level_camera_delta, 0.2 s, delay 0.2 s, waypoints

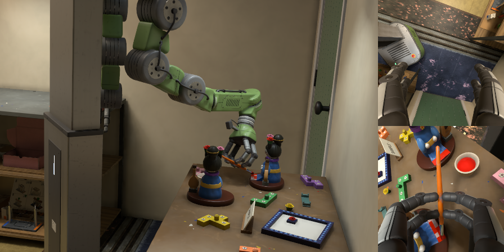R 192 522 1609, -18 81 -55, -69 29 66, 4, tips 18 -11 129, 18 9 129, -18 10 129, -18 -11 129. L -347 524 2103, 0 100 0, -10 0 100, 126, tips 18 74 147, 18 -74 147, -18 -74 147, -18 74 147. Base. Camera 1385, 1 23 97, 100 -6 0

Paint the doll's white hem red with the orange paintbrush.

R500500480499500500496t500507496i500486491m500484488r500516490 L500500500500500500500 B500501500
